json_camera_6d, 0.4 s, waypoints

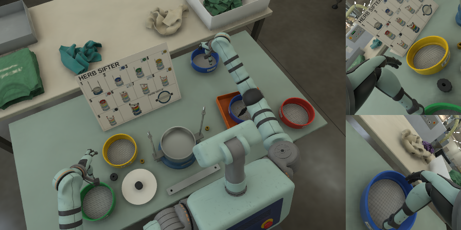R 171 -313 1283, 4 47 88, -44 -79 44, 81, tips 13 -18 100, 17 96 100, 3 96 102. L -318 211 985, 12 45 88, 11 88 -46, 81, tips 13 18 99, 18 -96 100, 4 -97 101. Base. Camera 1062, -3 -46 -89
{"right": {"position": [0.171, -0.313, 1.283], "rotation": [-0.899, 0.401, -0.176, -0.437, -0.787, 0.435], "gripper": 0.081, "thumb": [0.013, -0.018, 0.100], "index": [0.017, 0.096, 0.100], "middle": [0.003, 0.096, 0.102]}, "left": {"position": [-0.318, 0.211, 0.985], "rotation": [0.987, -0.150, -0.053, 0.109, 0.880, -0.463], "gripper": 0.081, "thumb": [0.013, 0.018, 0.099], "index": [0.018, -0.096, 0.100], "middle": [0.004, -0.097, 0.101]}, "base": [0.000, 0.000, 0.000]}

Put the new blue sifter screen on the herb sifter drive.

{"right": {"position": [0.172, -0.308, 1.303], "rotation": [-0.895, 0.409, -0.181, -0.446, -0.785, 0.430], "gripper": 0.081, "thumb": [0.013, -0.018, 0.099], "index": [0.017, 0.096, 0.100], "middle": [0.003, 0.096, 0.102]}, "left": {"position": [-0.317, 0.211, 0.985], "rotation": [0.988, -0.148, -0.047, 0.110, 0.878, -0.465], "gripper": 0.081, "thumb": [0.014, 0.019, 0.099], "index": [0.018, -0.097, 0.100], "middle": [0.004, -0.097, 0.101]}, "base": [0.001, -0.001, 0.000]}
